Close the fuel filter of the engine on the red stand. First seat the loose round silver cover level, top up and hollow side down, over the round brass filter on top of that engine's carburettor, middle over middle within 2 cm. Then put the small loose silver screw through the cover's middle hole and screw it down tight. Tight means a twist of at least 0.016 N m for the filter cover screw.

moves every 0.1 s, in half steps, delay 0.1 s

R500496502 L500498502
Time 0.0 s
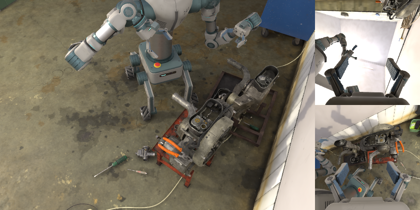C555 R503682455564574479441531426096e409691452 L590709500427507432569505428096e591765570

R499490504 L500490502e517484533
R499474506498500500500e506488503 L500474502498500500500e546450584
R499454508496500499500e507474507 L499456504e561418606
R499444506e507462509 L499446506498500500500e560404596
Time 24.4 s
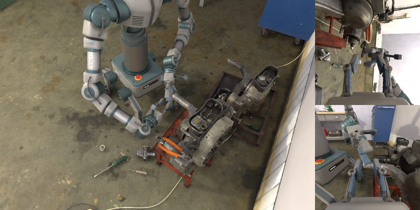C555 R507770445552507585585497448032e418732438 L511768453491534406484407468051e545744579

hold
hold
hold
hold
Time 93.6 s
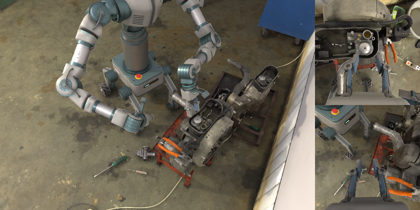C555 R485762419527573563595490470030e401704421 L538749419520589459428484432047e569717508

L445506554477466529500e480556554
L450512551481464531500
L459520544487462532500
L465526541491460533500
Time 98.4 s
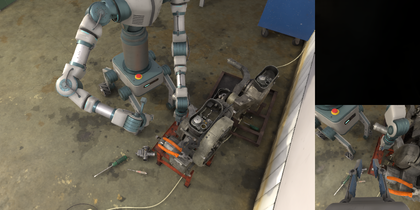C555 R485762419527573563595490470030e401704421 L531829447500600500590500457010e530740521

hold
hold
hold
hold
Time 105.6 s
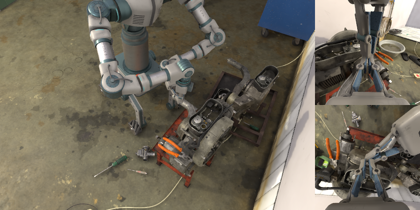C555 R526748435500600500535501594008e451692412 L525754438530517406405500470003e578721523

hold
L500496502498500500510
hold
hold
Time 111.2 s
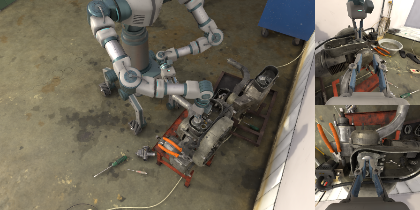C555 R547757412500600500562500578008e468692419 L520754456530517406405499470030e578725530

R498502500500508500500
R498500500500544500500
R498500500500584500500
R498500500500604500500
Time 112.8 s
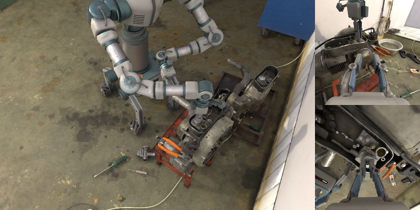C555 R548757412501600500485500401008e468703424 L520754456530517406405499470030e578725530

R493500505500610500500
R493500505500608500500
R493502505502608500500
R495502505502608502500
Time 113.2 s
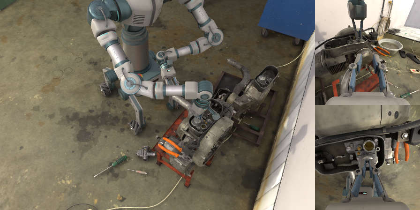C555 R548757412501600499418501443008e469707427 L520754456530517406405499470030e578725530

R495502505502608502500
R495502505502608500500e508512513
R495502505502608500500e503504505
R495502505502608500500
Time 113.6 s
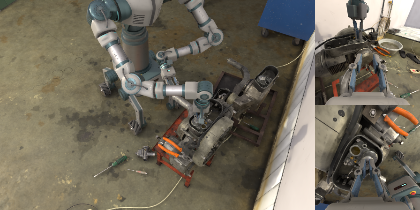C555 R547758412501600499402501519008e470710430 L520754456530517406405499470030e578725530

R495502505502600500500e505504505
R497502506502564500500
R497500506502524502500
hold
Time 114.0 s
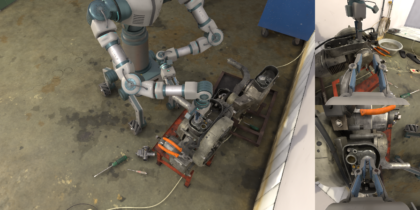C555 R547758412501600500428501570008e470711430 L520754456530517406405499470030e578725530

hold
R497500506500500500506
hold
R497500504
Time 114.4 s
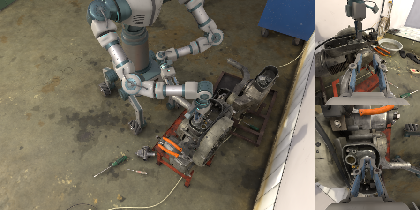C555 R547758412500600500429500570015e470711430 L520754456530517406405499470030e578725530

hold
R498500502502492500500
R500496500502456500500
R500492500500416500500
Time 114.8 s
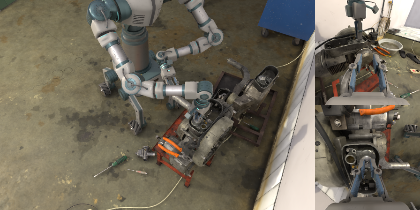C555 R547758412500600500424500565014e470711430 L520754456530517406405499470030e578725530

R500492500500396500500
R498494500500392500500
R498496500500394500500
R498496500500394500500
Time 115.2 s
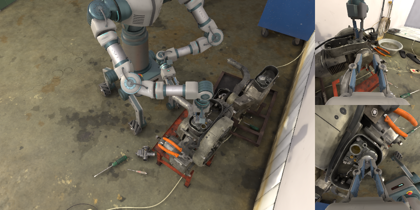C555 R547757412500600500400500495014e469706427 L520754456530517406405499470030e578725530

R498496502500392500500
R498496502500392500500
R500496502500394500500
R500496500500394500500
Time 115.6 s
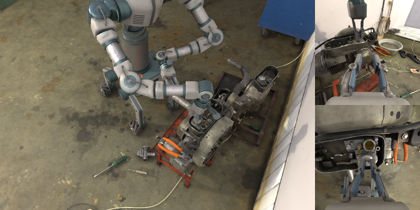C555 R547757412500600500434500425014e468702424 L520754456530517406405499470030e578725530

R498496500500392500500
R498496500500392500500
R500496502500394500500
R498496502500394500500
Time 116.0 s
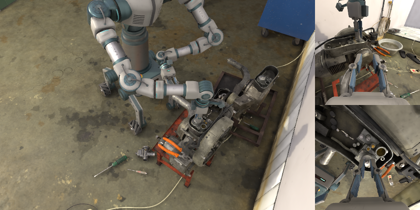C555 R547757412500600500509500400014e468698421 L520754456530517406405499470030e578725530

R498496502500392500500e504494499
R500496502500392500500
R500498502500394500500
R498496500500394500500
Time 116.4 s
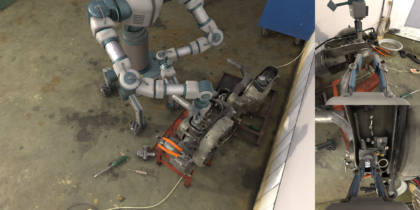C555 R547757412500600500578500437014e468695420 L520754456530517406405499470030e578725530

R498496500500394502500
R498496500500392502500
R500496502500392500500
R500496502500394500500
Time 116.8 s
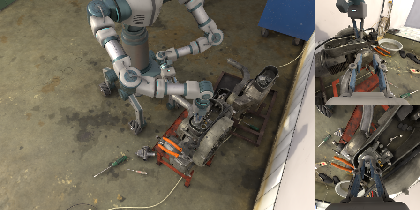C555 R547757412500600500599500512014e468692419 L520754456530517406405499470030e578725530

R498498502500394500500
R498500502500400500493
R498498500500436500500
hold
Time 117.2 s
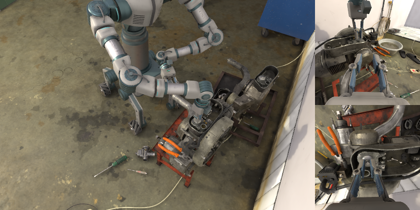C555 R547757412500600501565499576010e468690418 L520754456530517406405499470030e578725530

R498496500498498502497
R498496500498508500500
R498496500500546500500
R498496500500586500500
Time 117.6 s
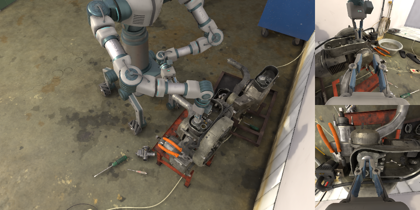C555 R547757412500600500566500575008e469689418 L520754456530517406405499470030e578725530

R498496500500604500500
R496496499500608498500
R496496499500608498500e501520508
R498496500500608500500
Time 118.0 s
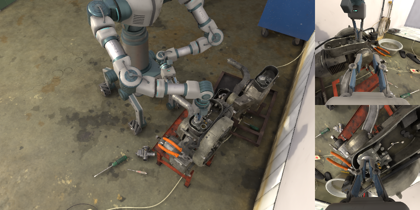C555 R547757412500600500600500508008e469691419 L520754456530517406405499470030e578725530

R498496500500608500500
R498496500500608500500
R496496499500606500500
R496496499498606500500
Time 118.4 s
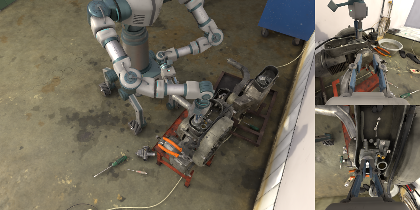C555 R547757412500600501575501434008e468694420 L520754456530517406405499470030e578725530

R496496499498608500500
R496498499500608498500
R496498499500608498500
R496498499500606500500
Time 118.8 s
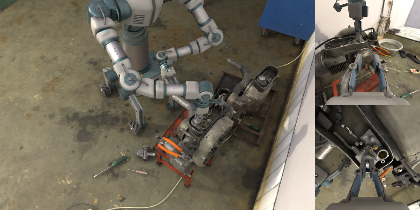C555 R547757412500600501504501400008e468697421 L520754456530517406405499470030e578725530

R498498500500606500500e508522515
R496498499500608500500
R496498501500608500500
R496498501500608500500
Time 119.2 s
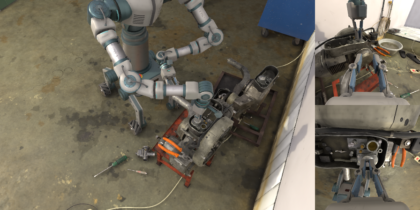C555 R547757412500600501431501428008e468701423 L520754456530517406405499470030e578725530

R496498501500608500500
R496498501500606500500
R496498501500606500500
R496498501500608500500
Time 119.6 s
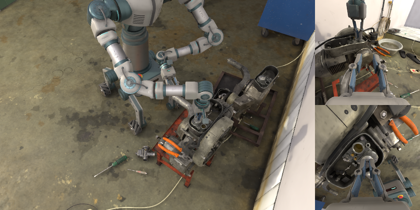C555 R547757412501600500400501499008e469705426 L520754456530517406405499470030e578725530

R496498501500608500500
R496498501500600500500e513522520
R496498501500562502500
R496498501500522502500
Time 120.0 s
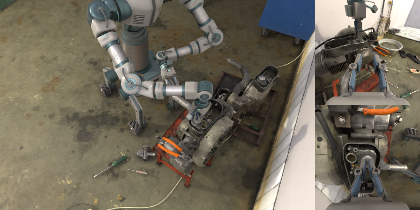C555 R547757412501600500426500567008e469709429 L520754456530517406405499470030e578725530

hold
hold
R496498501500498500506
hold
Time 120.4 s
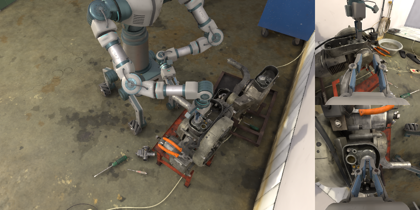C555 R548757412500600500429500570008e470710430 L520754456530517406405499470030e578725530

hold
hold
R500496502500492500500
R500494502500456500500
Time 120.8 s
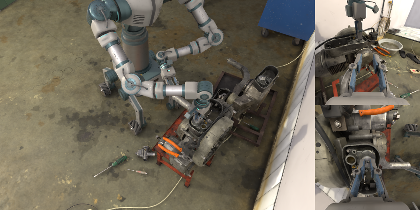C555 R547758412500600500428500569014e470710430 L520754456530517406405499470030e578725530

R500494502500416500500
R498494500500396500500
R498494500500392500500
R498496502500394500500
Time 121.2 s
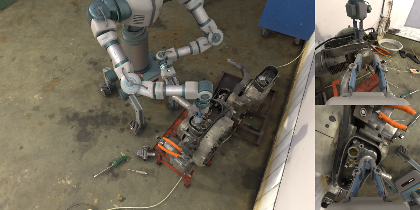C555 R547757412500600500401500515014e469707427 L520754456530517406405499470030e578725530

R498496502500394500500
R498496500500392500500
R500496500500392500500
R500496500500394500500
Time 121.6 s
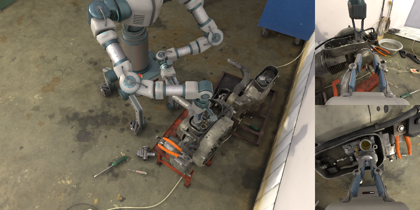C555 R547757412500600500421500439014e468702424 L520754456530517406405499470030e578725530

R498496500500394500500e505488497
R498496500500394500500
R498496502500392500500
R498496502500392500500
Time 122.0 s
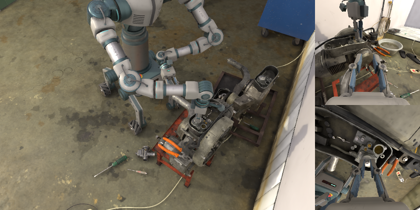C555 R547757412500600500488500401014e468699422 L520754456530517406405499470030e578725530

R500496500500394500500
R500496502500394500500
R500496502500392502500
R498496500500392500500
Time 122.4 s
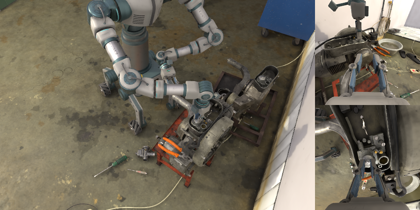C555 R547757412500600500563500423014e468695420 L520754456530517406405499470030e578725530

R498496502500394500500
R498496502500394500500
R500496502500392500500
R500496500500392500500
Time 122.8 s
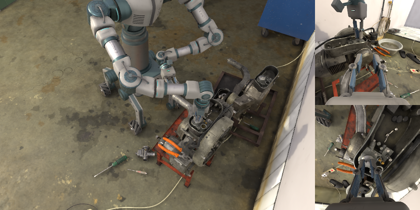C555 R547757412500600501600500492014e468692419 L520754456530517406405499470030e577725530

R498496500498394500500
R498498502498394500500e506500501
R498498502500400502500
R498498502500438502500
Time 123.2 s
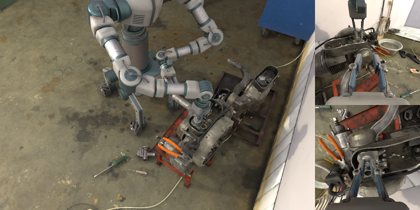C555 R547757412500600500575500566014e468690418 L520754456530517406405499470030e578725530

R500496500500478500500
hold
R498498502500500500493
R498498502
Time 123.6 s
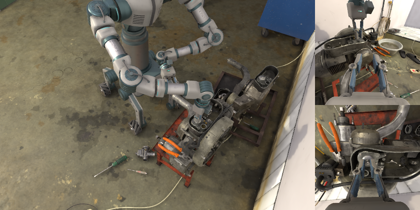C555 R547757412500600500562500579014e469690418 L520754456530517406405499470030e578725530

hold
R498496500500502500497
R498496500500508500500
R498496500500544500500
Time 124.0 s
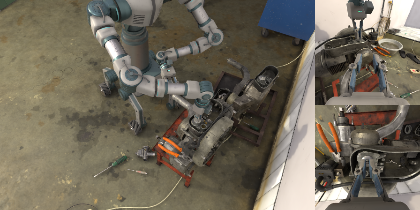C555 R547758412500600501563500578008e469690418 L520754456530517406405499470030e578725530

R498496500498584500500
R498496500498604500500
R498496500500608498500
R498496500500608498500
